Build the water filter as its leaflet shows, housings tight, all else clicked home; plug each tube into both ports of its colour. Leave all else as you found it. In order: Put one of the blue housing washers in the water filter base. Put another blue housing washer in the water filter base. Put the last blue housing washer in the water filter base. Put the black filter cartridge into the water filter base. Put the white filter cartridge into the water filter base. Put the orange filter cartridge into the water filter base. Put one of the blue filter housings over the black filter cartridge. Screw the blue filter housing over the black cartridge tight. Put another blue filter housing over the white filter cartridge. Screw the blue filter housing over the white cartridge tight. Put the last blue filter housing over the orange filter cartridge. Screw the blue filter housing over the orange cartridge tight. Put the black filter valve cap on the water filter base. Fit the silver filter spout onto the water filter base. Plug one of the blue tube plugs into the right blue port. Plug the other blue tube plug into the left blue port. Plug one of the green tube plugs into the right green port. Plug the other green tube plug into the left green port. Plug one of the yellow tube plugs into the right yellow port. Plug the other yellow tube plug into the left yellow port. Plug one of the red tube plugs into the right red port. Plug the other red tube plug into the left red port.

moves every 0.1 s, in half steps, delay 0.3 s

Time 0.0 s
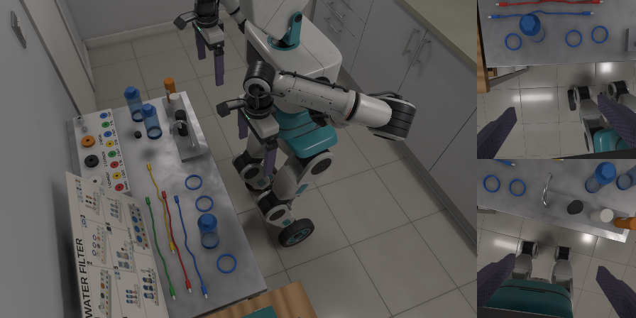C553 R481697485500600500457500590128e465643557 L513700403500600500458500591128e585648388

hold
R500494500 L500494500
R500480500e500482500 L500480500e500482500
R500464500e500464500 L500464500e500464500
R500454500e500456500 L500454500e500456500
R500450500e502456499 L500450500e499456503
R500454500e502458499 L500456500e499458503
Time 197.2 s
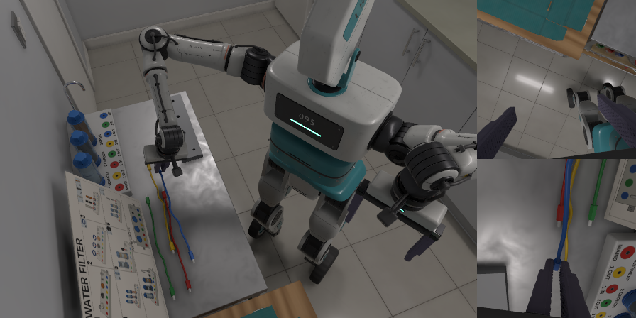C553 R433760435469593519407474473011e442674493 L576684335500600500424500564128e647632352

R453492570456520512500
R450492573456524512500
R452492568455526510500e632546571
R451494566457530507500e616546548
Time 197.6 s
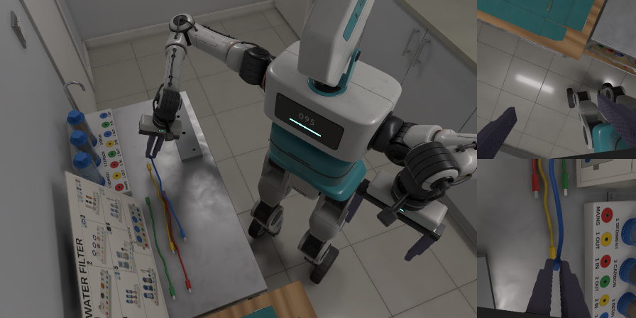C553 R424758449461592491409460492011e461688528 L576684335500600500424500564128e647632352

R451496566458532504500e594540526
R451498566460534503500e576530515
R449498567462538502500e560532507
R450498564465540500500e540524502
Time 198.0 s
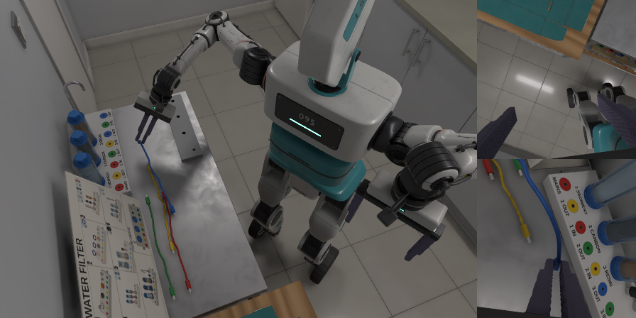C553 R413756464451582470413457524011e490698545 L576684335500600500423500564128e647632352

R449498563467540496500e520504502
R446500562468542493500
R443500561472544491500
R442502560476546491500
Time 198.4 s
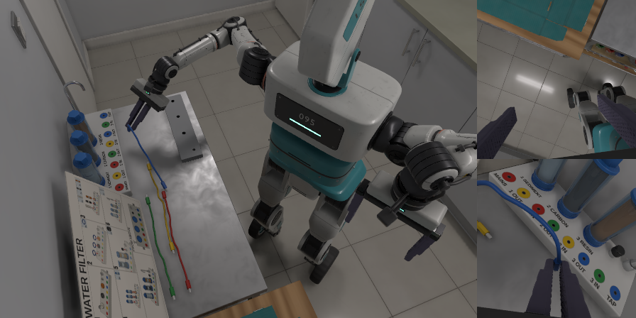C553 R402756478441571463425468559011e503704547 L576684335500600500424500564128e647632352

R438502560480546489500e470520488
R430506555484538489500e453516483
R419508548489524490500e438504481
R431508533494514494500e444492484
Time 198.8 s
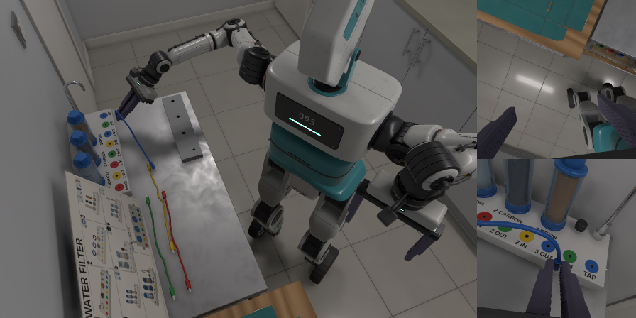C553 R389756492433568469448488585011e502706546 L576684335500600500424500564128e647632352

R465504516
R493500504
hold
hold
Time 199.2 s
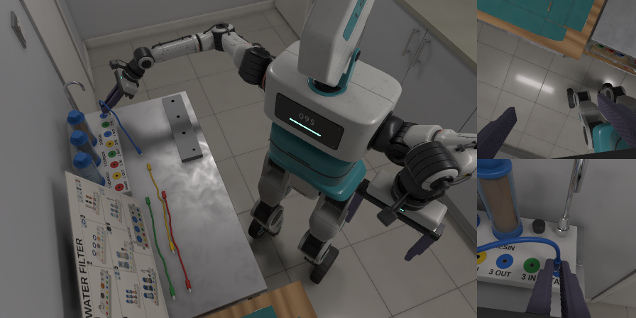C553 R374758502433570476466500594011e490708543 L575684335500600500424500564128e647632352

hold
R502506499499500498500
R502512499
R500516500
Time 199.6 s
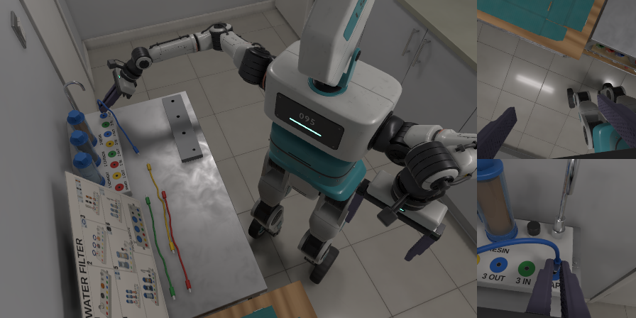C553 R373758503432570477467500594011e489707542 L576684335500600500424500564128e647632352

R500518500
R500510500
hold
R500506500499500498500
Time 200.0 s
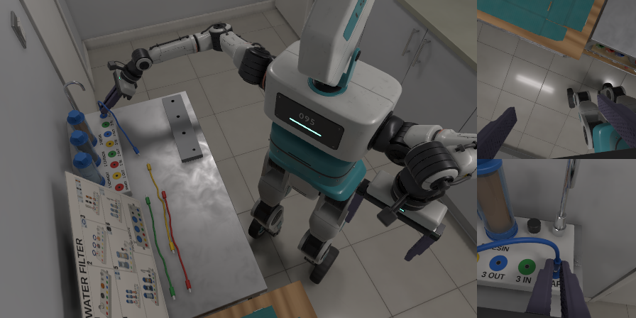C553 R373760503433570476467500594011e489707542 L576684335500600500424500564128e647632352

hold
hold
R501518502501500495500
R504532502502500492500
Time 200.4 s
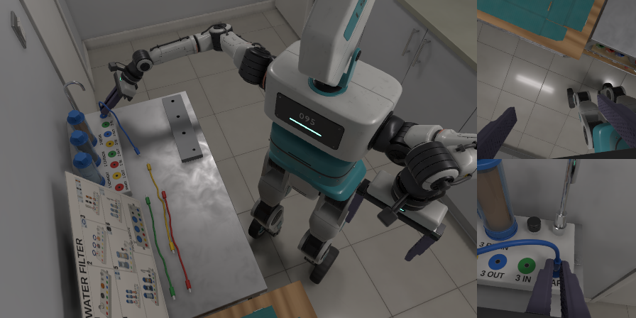C553 R373761503433570476467501594011e489708542 L576684335500600500424500564128e647632352

R505540501504500491500
R508548505503500489500e490504494
R510550506500500493500
R513548506500500496500
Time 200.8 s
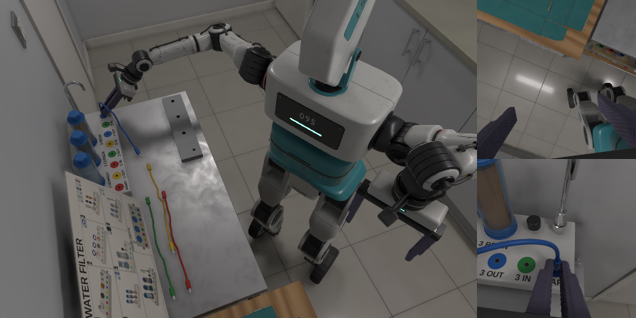C553 R373762503433571476467501594011e489707542 L576684335500600500424500564128e647632352

R510548506505500481500
R506544503510498466500
R504530502507498480500
R504514502499500503500
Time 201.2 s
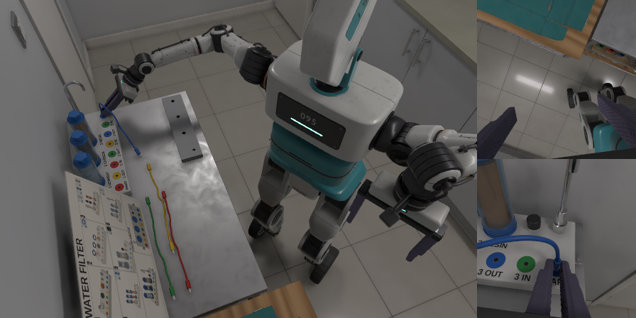C553 R373763502430567475467501594011e490709542 L576684335500600500424500564128e647632352

R501504502496500509500
R500496500496500505500
R500494500
hold
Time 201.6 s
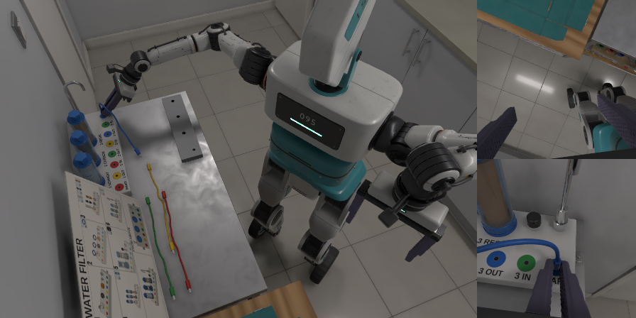C553 R373763503434572477467500594011e488707542 L576684335500600500423500564128e647632352

hold
R500494500501500502512
hold
hold
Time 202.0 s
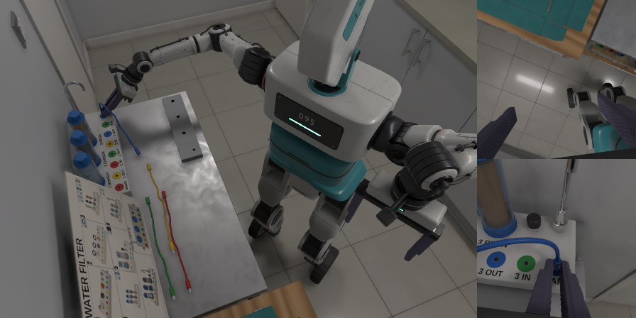C553 R373763503433570475467501594011e489708542 L575684335500600500423500564128e647632352

hold
hold
hold
hold
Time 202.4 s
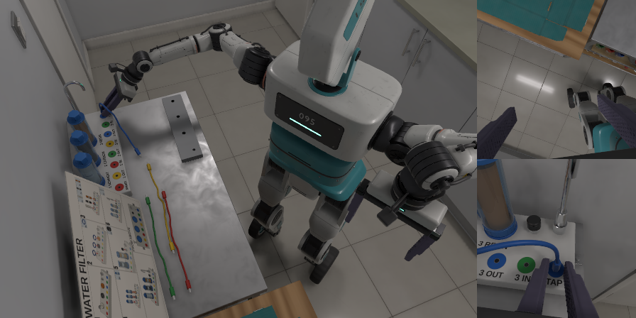C553 R373762503433570476467501594023e489707542 L576684335500600500424500564128e647632352

R532494511e533512509
R561490517497500499500
R577492501487500489500
R578494475475498477500
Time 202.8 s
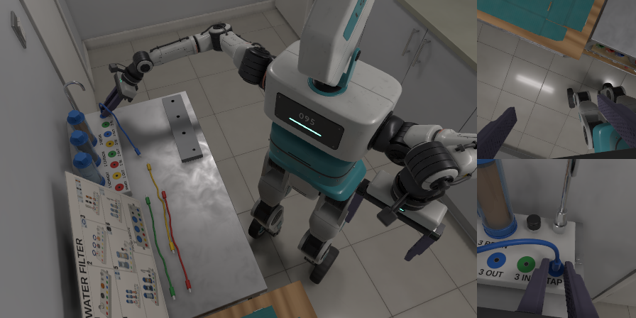C553 R373762503433570476467501594023e489707542 L576684335500600500423500564128e647632352

R575502442467496468500e521502504
R573506415460496463500e502510496
R572506402456496461500e496514493
R573504399456496461500e493516492
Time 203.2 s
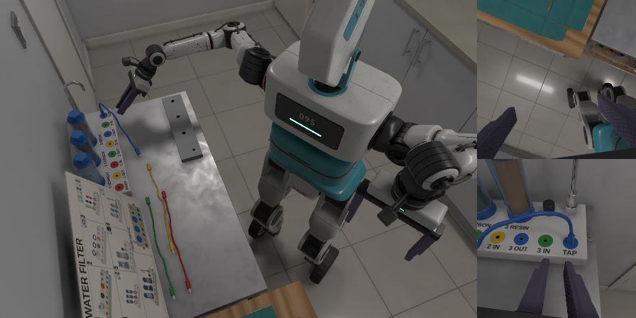C553 R390760501441573467467516593023e501708546 L576684335500600500424500564128e647632352

R572502397456496461500e494522490
R567502405458496464500e497528488
R540500442473496479500
hold
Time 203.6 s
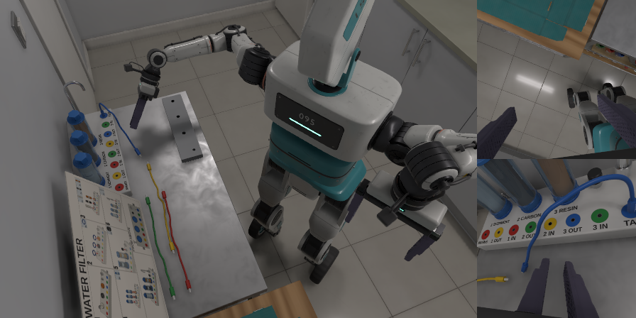C553 R406762480463572442475553581023e502711545 L576684335500600500423500564128e647632352

hold
R500500500
R498502497
R492516482500498500500
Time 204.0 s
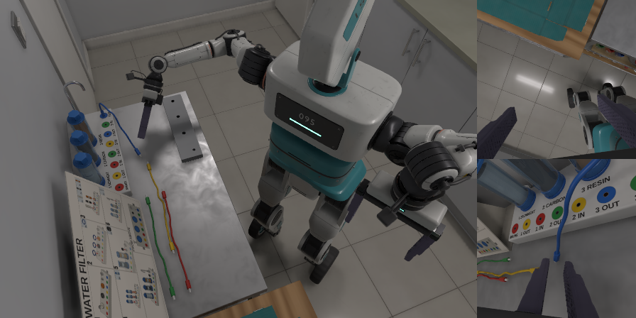C553 R413762470474566430482568571023e502715543 L576684335500600500424500564128e647632352

R485530467500494500500
R483536464
R488534468
R492522479
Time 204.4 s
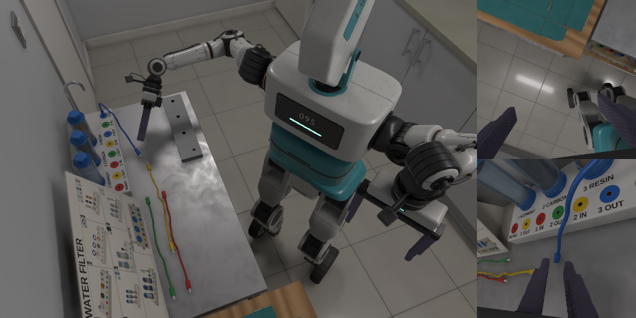C553 R412764467475566429481568571023e500715543 L576684335500600500424500564128e647632352

R496508489
R498504497
hold
hold
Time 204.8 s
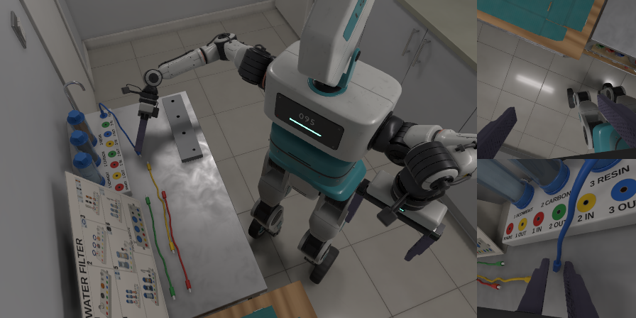C553 R410770461476566429480568570023e494716540 L576684335500600500424500564128e647632352

R500500500500500500477
hold
hold
hold
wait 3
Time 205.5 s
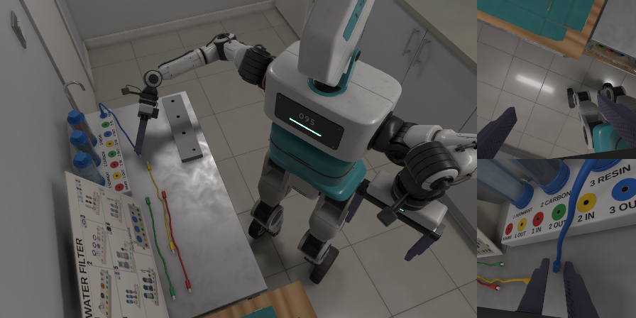C553 R410770460476566429480568571023e494716540 L576684335500600500424500564128e647632352

hold
R492474521513500511500e509484511
R480450542528502523500e512464521
R470450548535504528500e508458521
R460462547536504530500e502464515
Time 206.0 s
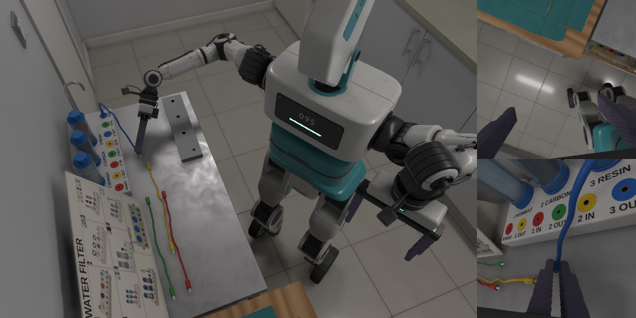C553 R409770461475567430480567571010e494716540 L576684335500600500424500564128e647632352

R452472545535504533500e496470509
R445478541536504534500e491478505
R441484537536504534500e483486498
R436490529535504533500e473492493
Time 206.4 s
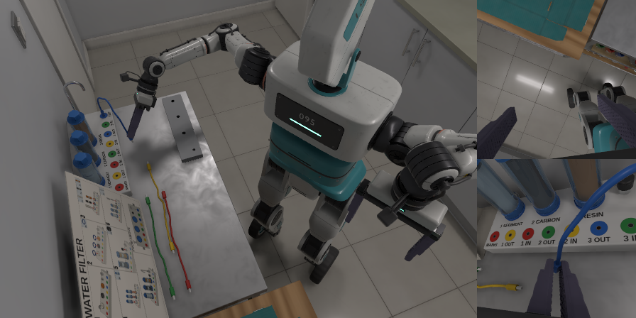C553 R402760472457575450470540586010e495709544 L576684335500600500424500564128e647632352

R428500515527504526500e457494486
R424508505520504518500e447494480
R452508501511502510500
R484502500
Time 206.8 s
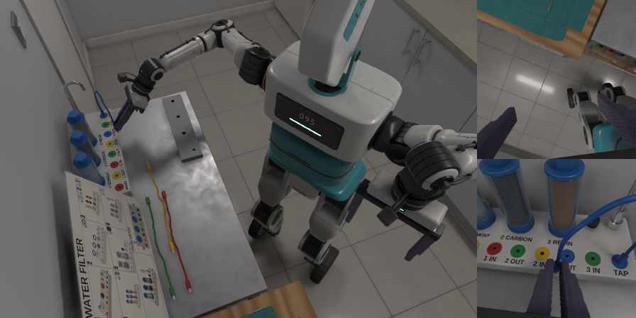C553 R389757478438573471466508594010e491705544 L576684335500600500424500564128e647632352

hold
hold
R502506499
R500512500
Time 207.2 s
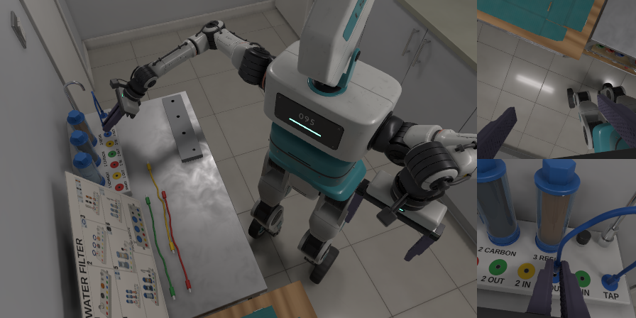C553 R380758479433571476467500594010e484704541 L576684335500600500424500564128e647632352

R500516500
R500516500
R500512500
hold
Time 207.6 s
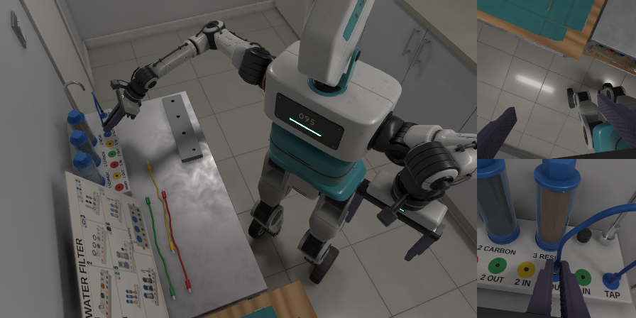C553 R380760479433570476467500594010e484704541 L576684335500600500424500564128e647632352

hold
R501520502501500495500
R504532502502500492500
R506542503503500489500
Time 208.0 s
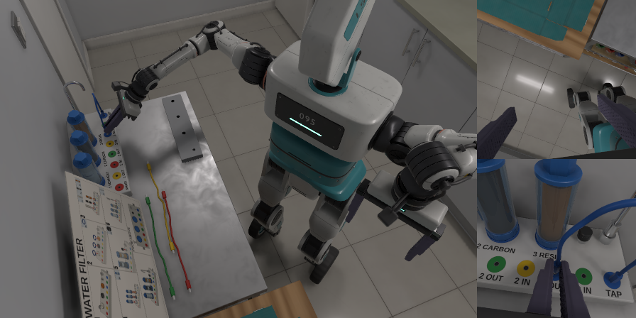C553 R380761479433570476467500594010e484704541 L576684335500600500424500564128e647632352

R506550503e490504494
R510554506501500495500
R510556506500500496500
R506556506504500479500
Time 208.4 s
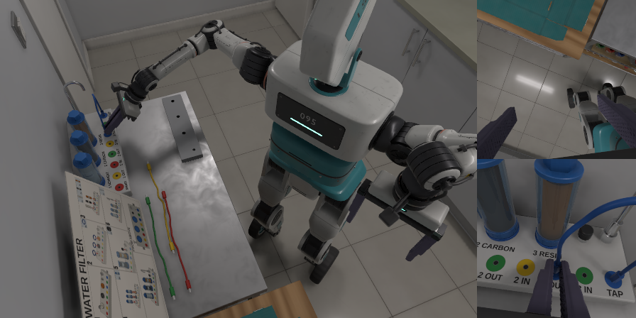C553 R380762479433571477467499594010e482703541 L576684335500600500424500564128e647632352

R502550503507500465500
R503532501505502481500
R501514502499502503500
R500504500495500508500
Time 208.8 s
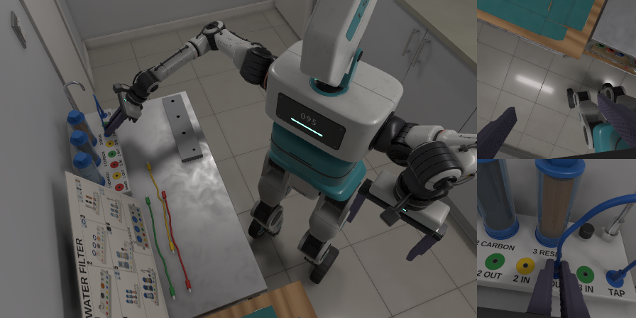C553 R380763479434572477466499594010e483705541 L577684335500600500424500564128e647632352

R500496500496500505500
R500494500
hold
hold
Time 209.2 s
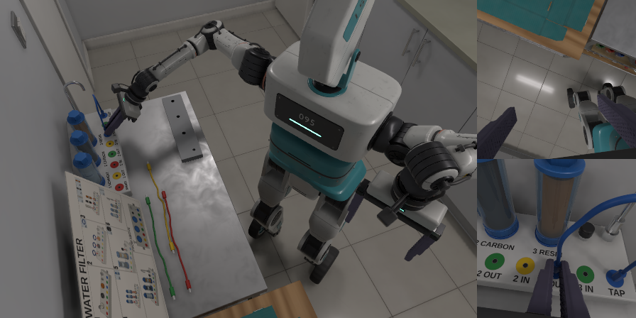C553 R380763479433571476466500594010e483704541 L576684335500600500423500564128e647632352

R500494500498500501513
hold
hold
R500494500
hold
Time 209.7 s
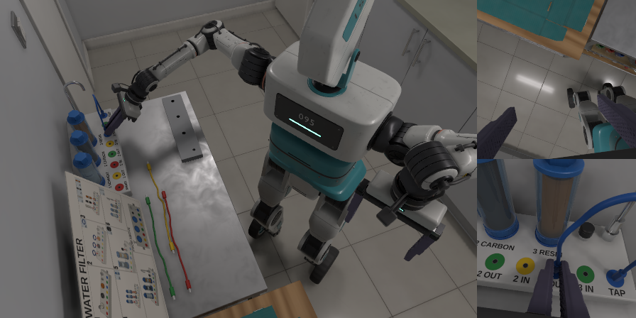C553 R380763479434571476466501594010e483704541 L575683335500600500424500564128e647632352

hold
hold
hold
hold
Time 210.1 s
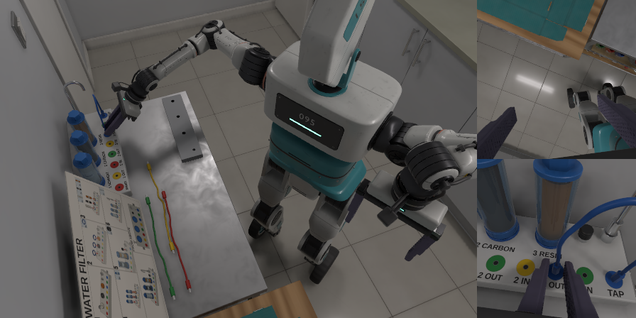C553 R380762479433570476466501594023e483704541 L576684335500600500424500564128e647632352

R529496511
R559490517502498499500e556510520
R568490509506490490500e544492520
R564496490509480481500e512470512
R551504461514470473500e466458497
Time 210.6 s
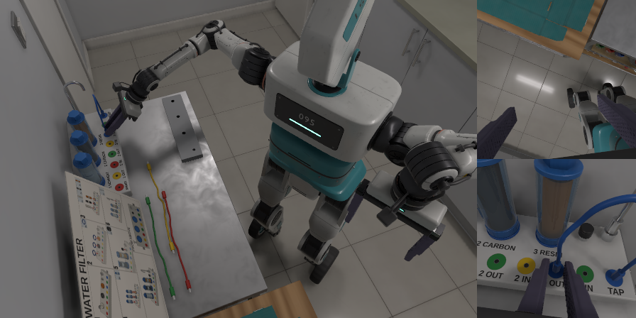C553 R382762479433570476467501594023e486704542 L575684335500600500424500564128e647632352

R543508435518464468500e428456480
R540510426522462466500e410460465
R539510424523462468500e404462452
R539508424524462470500e405464442
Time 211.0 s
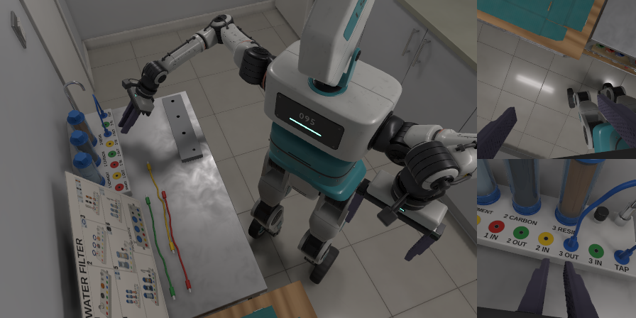C553 R396761477446580473454499589023e489699545 L576684335500600500424500564128e647632352

R540506426527462470500
R536504428529462474500
R535506429531462477500
R533506430532462479500
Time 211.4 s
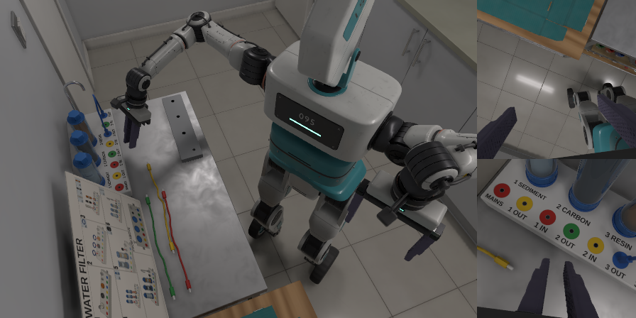C553 R405763461475594476430499571023e469691535 L576684335500600500424500564128e647632352

R531504431534462482500
R529504432536462486500
R528502430537462488500
R527500431536462490500
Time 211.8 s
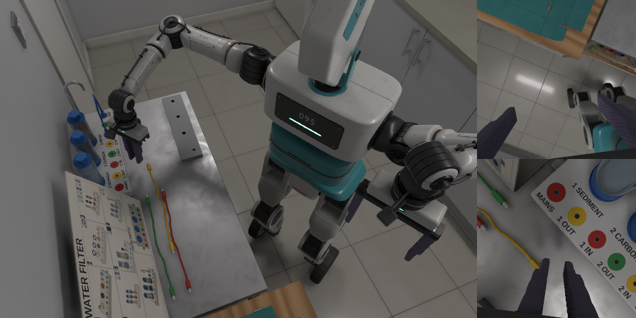C553 R413764445497600495412500548023e449682513 L576684335500600500424500564128e647632352

R527500431537462492500e489490351
R525500432537462497500e504496345
R521498430537462499500
R521498430538462501500
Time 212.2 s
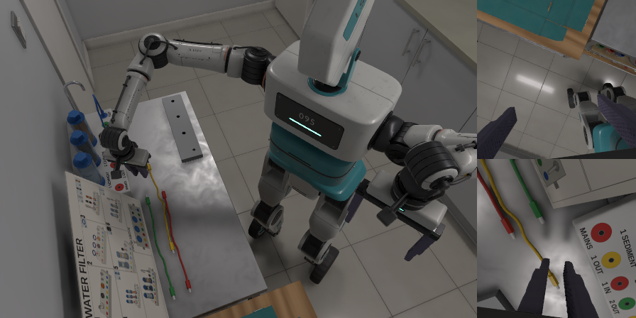C553 R419765430505597524402500520023e439677482 L576684335500600500424501564128e647632352

R521498430537462504500
R519498426537462508500
R517496430534464510500
R511498456520476507500
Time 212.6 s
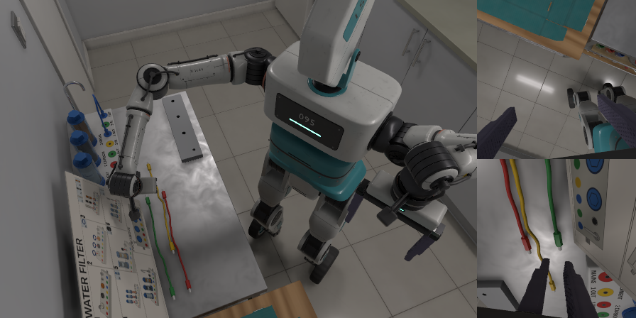C553 R424764415496586551400500491023e443679448 L576684335500600500424500564128e647632352

hold
hold
hold
R495516515500500500500
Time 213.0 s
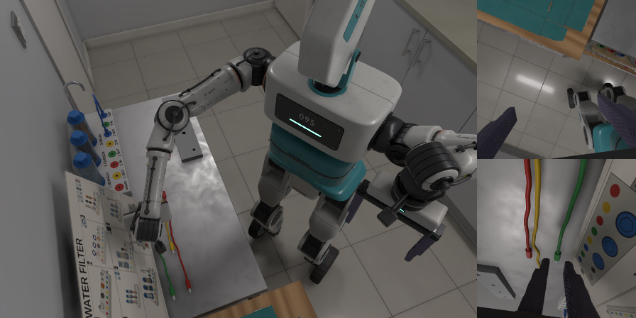C553 R428764401477571567405500467023e457686424 L576684335500600500424500564128e647632352

R489532532
R486540539e483506526
R487534533e486504520
R493522520
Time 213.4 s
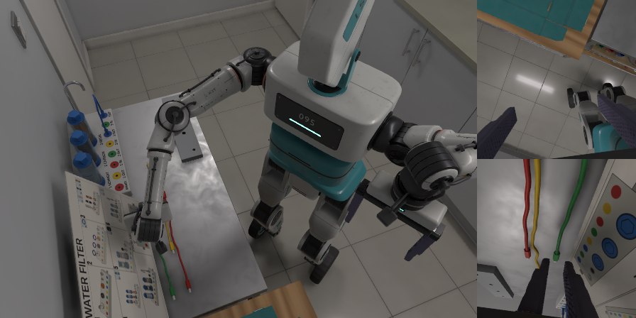C553 R427765402477571567406500467023e456686425 L576684335500600500424500564128e647632352

R497512511
hold
hold
R500500500500500500477
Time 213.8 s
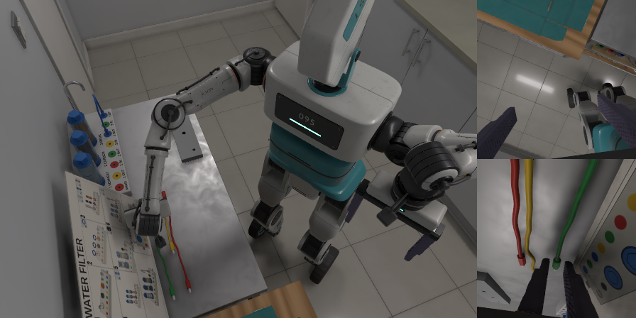C553 R425772410477571567406500467023e453688429 L576684335500600500423500564128e647632352

hold
hold
hold
hold
hold
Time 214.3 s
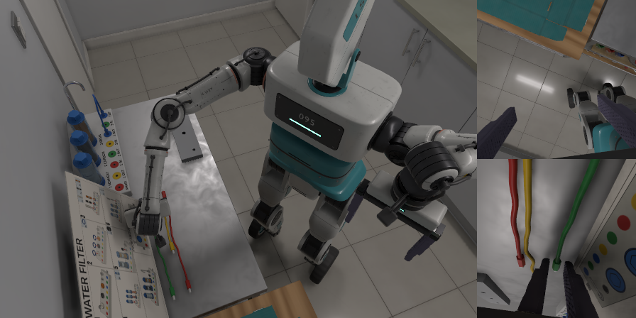C553 R425773410477571567406500467023e453688429 L576684335500600500424500564128e647632352

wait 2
R491480519484496500500
R484460540470494501500
R480454553461496500500
R475462564454498504500
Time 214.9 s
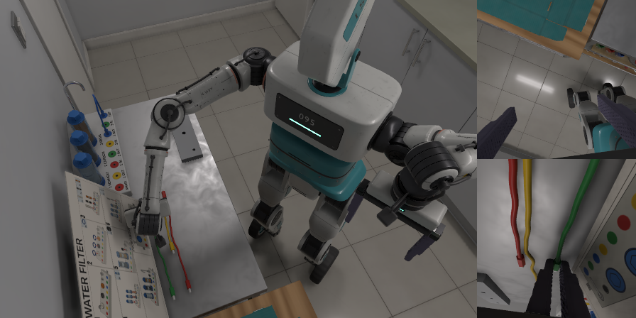C553 R425772410476571566406500466011e453688429 L576684335500600500424500564128e647632352

R472470567448500507500
R475476568448504510500
R475482568449508512500
R473486569447510513500
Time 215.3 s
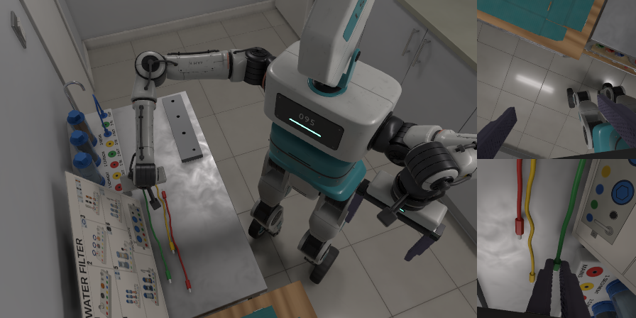C553 R419763423471588538407485466011e441673460 L576684335500600500424500564128e647632352

R474490566450514513500
R474490566450518513500
R471490566452522512500
R470492567452526510500
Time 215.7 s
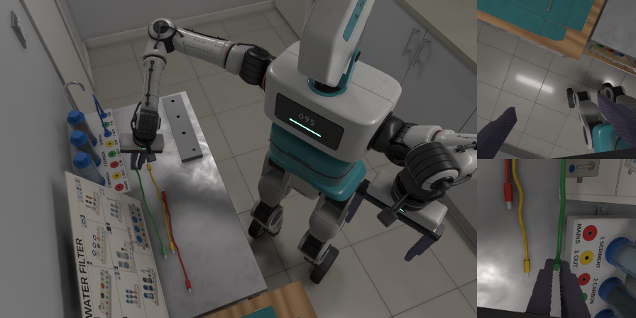C553 R413759438464593502408465481011e445677503 L576684335500600500424500564128e647632352

R469494565454530509500
R470496564455532506500
R469496562458534504500
R468498563460538503500
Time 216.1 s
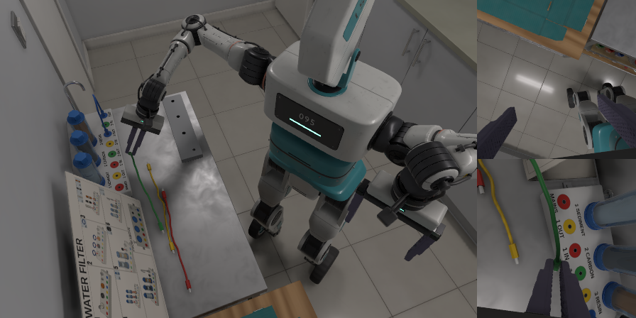C553 R407757452454586476411456513011e467693533 L576684335500600500424500564128e647632352

R468498560461540500500e569542515
R467498559463542496500e554544505
R466500557466544494500e538538498
R464500556470546492500e524534493
